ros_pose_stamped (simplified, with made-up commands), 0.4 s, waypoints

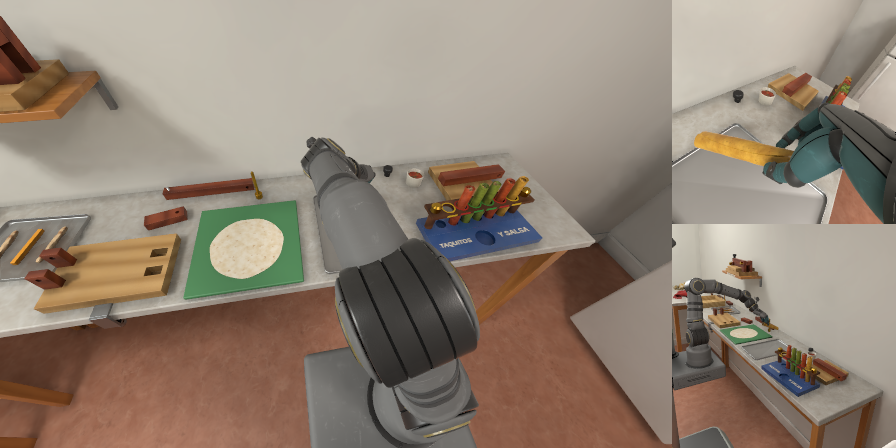R 498 15 185, 41 8 -91, 19 -98 0, 11, tips 12 23 104, 13 55 105, 5 37 56. Base. Head -10 50. Camera 15 146 630, 63 -11 -77, -17 -99 0
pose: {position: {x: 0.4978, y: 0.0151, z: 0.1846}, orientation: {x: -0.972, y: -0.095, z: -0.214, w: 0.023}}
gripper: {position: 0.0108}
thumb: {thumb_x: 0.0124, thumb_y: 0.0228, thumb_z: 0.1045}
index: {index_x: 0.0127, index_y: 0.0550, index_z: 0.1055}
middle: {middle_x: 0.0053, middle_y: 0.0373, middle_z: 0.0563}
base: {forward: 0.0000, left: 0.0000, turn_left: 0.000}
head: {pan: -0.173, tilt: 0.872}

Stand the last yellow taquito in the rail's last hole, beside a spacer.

pose: {position: {x: 0.4872, y: -0.0760, z: 0.2216}, orientation: {x: -0.982, y: -0.190, z: 0.007, w: -0.003}}
gripper: {position: 0.0000}
thumb: {thumb_x: 0.0132, thumb_y: 0.0277, thumb_z: 0.1035}
index: {index_x: 0.0132, index_y: 0.0501, index_z: 0.1042}
base: {forward: -0.0001, left: 0.0000, turn_left: 0.000}
head: {pan: -0.171, tilt: 0.872}
